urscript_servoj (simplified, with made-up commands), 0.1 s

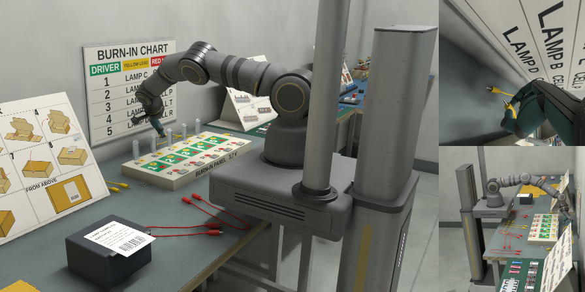R joints -9 74 -36 55 -6 39 36, 623 -191 45, -29 -29 -91, 78 -62 -5, 2, tips 15 28 90, 15 48 92, 6 38 52. Torso joints 584. Base. Camera -308 905 499, 51 -80 -32, -84 -54 2
servoj([-0.1490, 1.2858, -0.6228, 0.9626, -0.1081, 0.6814, 0.6269])
rq_move(247)
set_thumb([0.015, 0.028, 0.090])
set_index([0.015, 0.048, 0.092])
set_middle([0.006, 0.038, 0.052])
set_torso([0.584])
set_base([0.000, 0.000, 0.0000])

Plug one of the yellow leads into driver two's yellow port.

rq_move(255)
set_thumb([0.015, 0.031, 0.088])
set_index([0.016, 0.042, 0.090])
set_base([0.000, 0.000, 0.0002])
